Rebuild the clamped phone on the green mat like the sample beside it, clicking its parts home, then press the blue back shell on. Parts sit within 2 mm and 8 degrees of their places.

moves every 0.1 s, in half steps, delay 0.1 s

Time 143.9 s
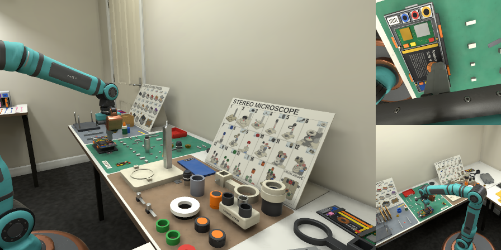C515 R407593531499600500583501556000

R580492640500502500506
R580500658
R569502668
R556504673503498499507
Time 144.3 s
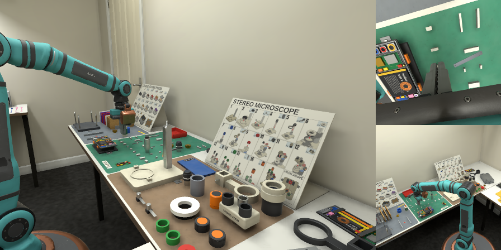C515 R419592551499600499584502555002

R540506679503496499500
R524508681503494499508
R509508677501492498500
R498510668501490498503
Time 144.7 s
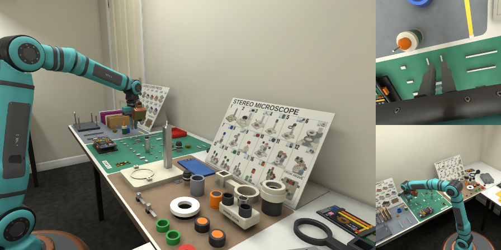C515 R425593579499600499582501557011

R490508641503490499500
R486506616503492500503
R484504585503494500500
R487502563
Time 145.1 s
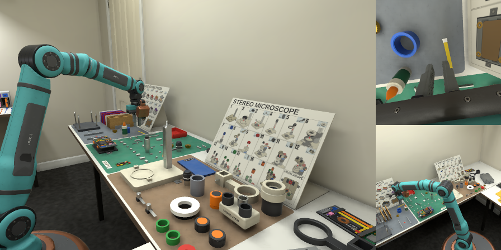C515 R424595600499600499580501560017

R489500544500496500500
R493500532
R494498521
R496498515
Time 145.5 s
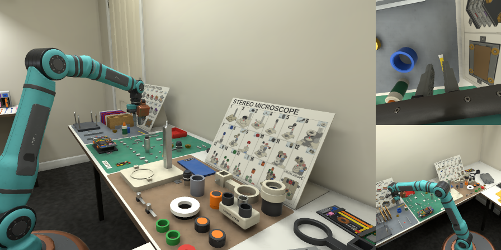C515 R423596608499600499578501562017

hold
hold
hold
hold
R501514496
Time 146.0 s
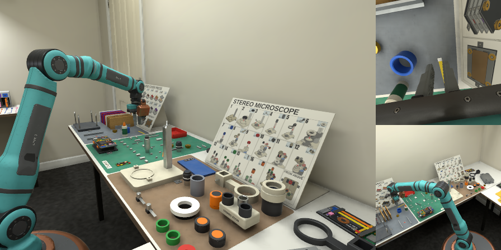C515 R423596609499600499578501562017

R506532492
R507544491
R507546491
R505538494
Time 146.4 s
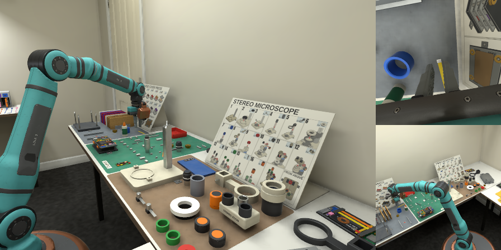C515 R424600608499600499578501562017

R502530494
R500522497
R498514499
R498508499
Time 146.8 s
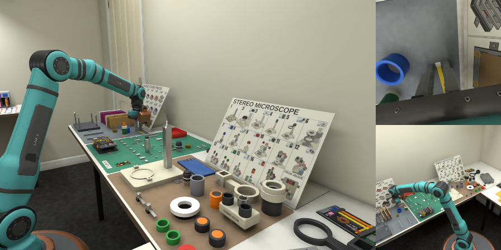C515 R424605608499600500578501562017

hold
hold
R498504499500500500497
hold
R497504498500500500497
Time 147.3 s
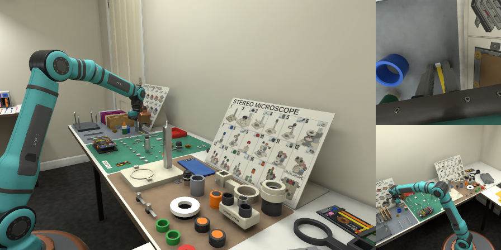C515 R424606608500600500578500562014

hold
R497504498499500502497
hold
R498500499
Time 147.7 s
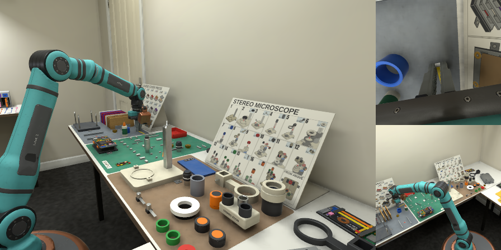C515 R424606608500600500578500562009

R498486499
R498466499
R498430496
R499396489
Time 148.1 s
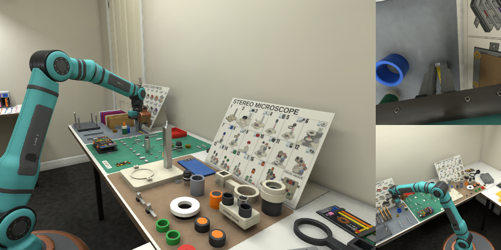C515 R424605608499600499578501562009

R500378462501504498500
R499380428501506498500
R496410385500510500500
R492444353500514500500
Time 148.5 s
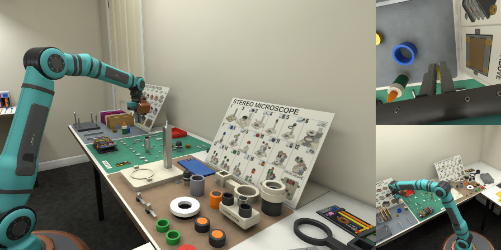C515 R425589604500600500579500561009

R482478334500514500500
R470498327500512500500
R453510329500510500500
R438516333
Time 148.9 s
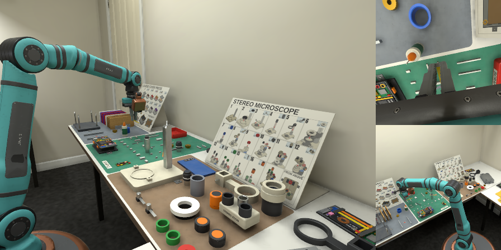C515 R423583581499600500583500556009

R422522342
R411526349
R405528362
R406526379498498499500
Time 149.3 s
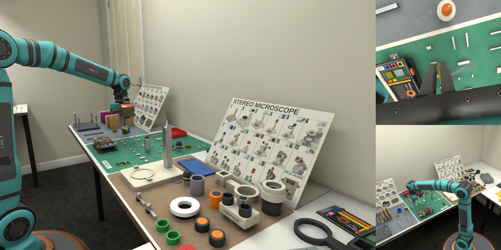C515 R413586556499600501585500553009

R417524403497496501500
R431520426
R447516445499496502500
R460510459
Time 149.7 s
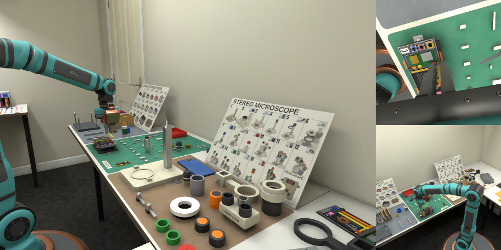C515 R400590540500600500584500554009

R469506470
R478504478500498500500
R484502485
R489500488
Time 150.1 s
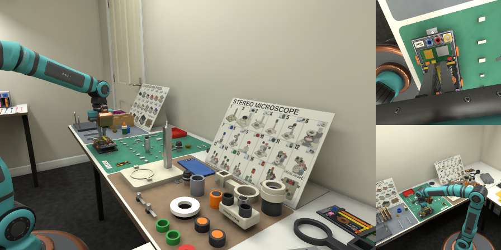C515 R394592535499600500583501555009

hold
hold
hold
R498498499
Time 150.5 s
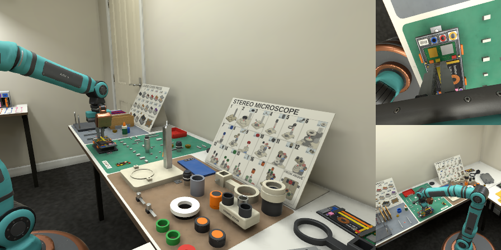C515 R393592534499600500583501556009

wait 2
R498506499500500500495
R498514499500500500495
R498520499
R499518497
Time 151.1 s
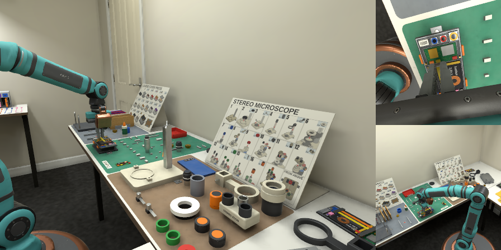C515 R393594534499600500583501556008

R499514497
R499510497
hold
R498502499500500500510
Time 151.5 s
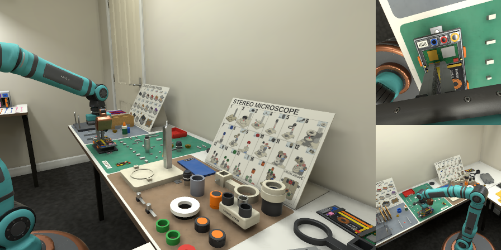C515 R393596534499600500583501556008

R498500499500500500505
hold
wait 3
R505492489
R513488477500500500496
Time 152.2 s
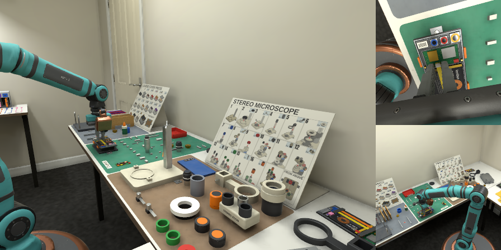C515 R393596534499600500583501556013

R521486461
R527492453500500500492
R525502456
R517512468
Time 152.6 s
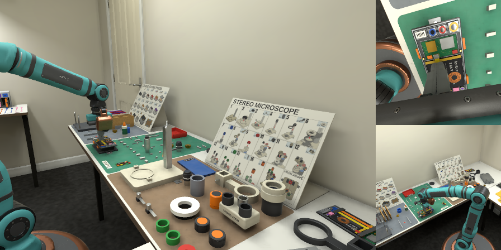C515 R395595529499600500583501556000

R509516482
R504518491
hold
R502514494
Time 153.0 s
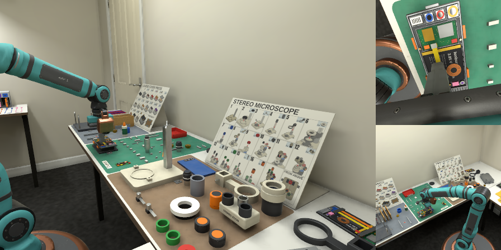C515 R397596526499600500583501556000

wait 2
R502496494
R507480497
R533470508498506499500
R566466523500512500510
